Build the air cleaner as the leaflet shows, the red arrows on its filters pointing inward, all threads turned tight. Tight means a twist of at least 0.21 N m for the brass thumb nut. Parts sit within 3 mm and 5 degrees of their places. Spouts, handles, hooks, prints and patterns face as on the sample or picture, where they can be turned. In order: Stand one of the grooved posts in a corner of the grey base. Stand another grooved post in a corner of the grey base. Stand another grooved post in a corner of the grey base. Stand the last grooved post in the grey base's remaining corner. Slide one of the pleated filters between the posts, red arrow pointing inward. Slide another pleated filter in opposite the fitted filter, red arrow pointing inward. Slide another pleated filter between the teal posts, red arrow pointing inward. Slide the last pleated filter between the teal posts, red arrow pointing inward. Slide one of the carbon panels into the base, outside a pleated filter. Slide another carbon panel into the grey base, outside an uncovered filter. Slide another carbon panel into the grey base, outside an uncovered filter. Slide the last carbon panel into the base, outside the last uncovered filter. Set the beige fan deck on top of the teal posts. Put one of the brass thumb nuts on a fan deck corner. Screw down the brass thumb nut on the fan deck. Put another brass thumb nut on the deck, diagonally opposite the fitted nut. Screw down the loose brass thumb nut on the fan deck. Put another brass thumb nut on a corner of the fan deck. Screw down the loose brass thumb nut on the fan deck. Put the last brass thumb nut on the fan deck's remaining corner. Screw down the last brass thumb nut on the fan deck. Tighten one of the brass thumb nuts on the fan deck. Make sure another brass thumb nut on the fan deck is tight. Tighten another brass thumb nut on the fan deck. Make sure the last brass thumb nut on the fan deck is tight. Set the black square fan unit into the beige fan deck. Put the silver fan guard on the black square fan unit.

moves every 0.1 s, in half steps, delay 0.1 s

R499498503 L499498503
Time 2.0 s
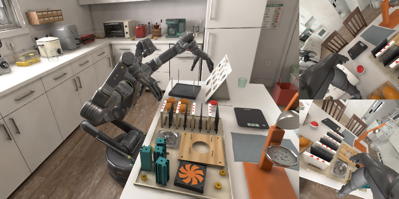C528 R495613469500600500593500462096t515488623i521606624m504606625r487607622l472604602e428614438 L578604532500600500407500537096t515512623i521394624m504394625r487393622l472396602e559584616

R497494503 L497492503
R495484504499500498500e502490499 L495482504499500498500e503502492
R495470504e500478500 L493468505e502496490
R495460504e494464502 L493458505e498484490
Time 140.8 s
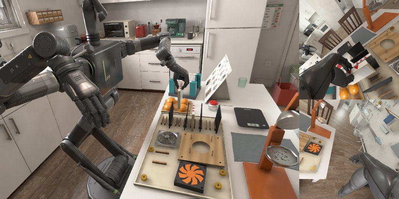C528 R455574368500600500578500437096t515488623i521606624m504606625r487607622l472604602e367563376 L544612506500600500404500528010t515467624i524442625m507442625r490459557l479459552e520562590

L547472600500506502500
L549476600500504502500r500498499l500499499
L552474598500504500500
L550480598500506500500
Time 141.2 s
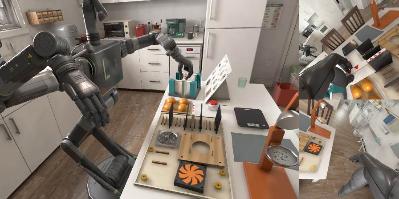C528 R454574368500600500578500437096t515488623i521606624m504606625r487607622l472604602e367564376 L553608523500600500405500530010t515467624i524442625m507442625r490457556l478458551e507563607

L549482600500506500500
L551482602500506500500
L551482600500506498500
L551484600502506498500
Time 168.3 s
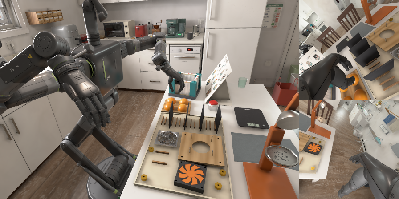C528 R455574368500600500578500437096t515488623i521606624m504606625r487607622l472604602e368565375 L532628504500600501404500528026t515474624i524432625m507433625r490459566l479461560e522566588

L459532422498498502500e543520394
L474536453
L489536480
L498526500500500500500
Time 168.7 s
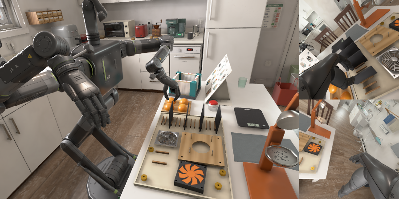C528 R454575367500600500578500437096t515488623i521606624m504606625r487607622l472604602e367564376 L526634492500600500404500527026t515474624i524432625m507433625r490459566l479461560e528571573

hold
hold
hold
hold
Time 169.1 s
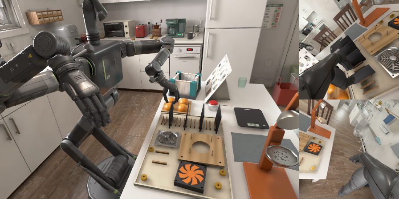C528 R455574368500600500578500437096t515488623i521606624m504606625r487607622l472604602e367564376 L525636492500600500404500527026t515474624i524432625m507433625r490459566l479461560e528571572

hold
L501500504
L501500506
hold
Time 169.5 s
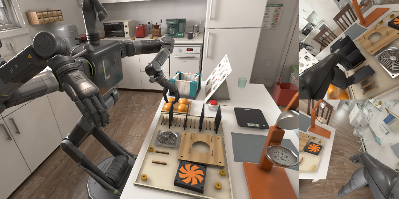C528 R454574367500600500578500437096t515488623i521606624m504606625r487607622l472604602e367564376 L525636493500600500404500527026t515474624i524432625m507433625r490459566l479461560e528571573

hold
hold
L502520502500498500500t500497500i500504500m500503500
L504538503502496500500i500501500m500502500r500500499
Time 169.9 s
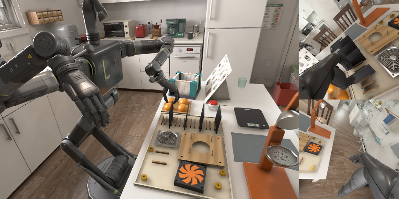C528 R454574367500600500578500437096t515488623i521606624m504606625r487607622l472604602e367564376 L525639493500600500403500526023t515472624i524434625m507434625r490459566l479461560e528572573

L502544502t500500501r500501500
L502532502t500501500i499500500
L502518502t500496499i500503500m500503499r500500499l500500499
L502506502t500499500i500499500m499500500r500499500l500501500
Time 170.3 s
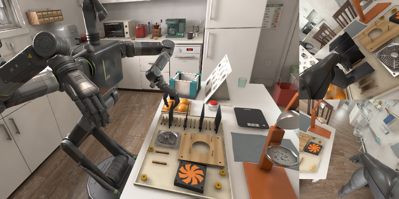C528 R455574367500600500578500437096t515488623i521606624m504606625r487607622l472604602e367564376 L526645493500600501403500525021t515471624i523435625m507435625r490460566l479461559e527577572

Lt500496500i500501500m500502500r500500499l500500499
Lt500501501m500500501r500500501l500500501
Lt500498500i500502500m500501500r499500500l500499500
Lt500501500m500499500r500500501l500500501
hold
Lt500496500i500504500m500505500
Lt500496500m500505500
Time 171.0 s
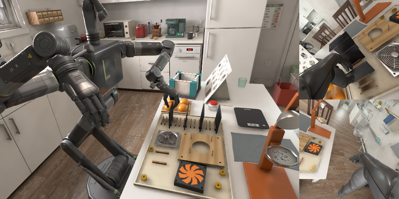C528 R455574367500600500578500437096t515488623i521606624m504606625r487607622l472604602e367564376 L525645493500600501403500525018t515470624i524436625m506436625r490460566l478461560e527577572

Lt500496500i500504500m500505500
Lt500496500i500504500m500505500
Lt500496500i500504500m500505500
Lt500496500i500504500m500505500
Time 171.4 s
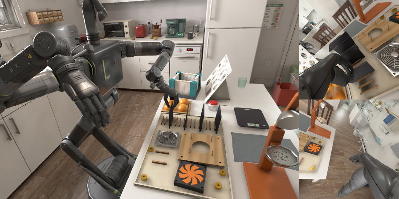C528 R455574367500600500578500437096t515488623i521606624m504606625r487607622l472604602e367564376 L525645493500600501403500525005t515464624i524443625m506444625r490460566l478461560e527577572

Lt500498500i500504500m500503500
Lt500501500i500505500m500500499
Li500505500
Lt500494498i500501499m500503499r500500499l501500499
